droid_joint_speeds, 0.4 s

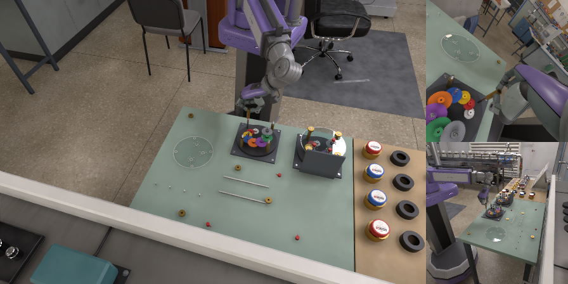R joints -42 85 13 -32 -104 119, 451 223 110, 0 0 -100, 19 -98 0, 0, tips 18 37 104, 20 58 104, 7 32 70, -8 28 65, -17 31 56. Torso joints 706. Base. Camera 1145 536 852, -52 -37 -77, -54 84 -4

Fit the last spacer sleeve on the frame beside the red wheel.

[0.00, -0.08, 0.005, 0.01, 0.06, 0.04, 1.00, 0.000, 0.000, 0.000, 0.000, 0.000, 0.000, 0.000, 0.000, 0.000, 0.000, 0.000, 0.000, 0.000, 0.000, 0.000, 0.000, 0.000, 0.000, 0.000]
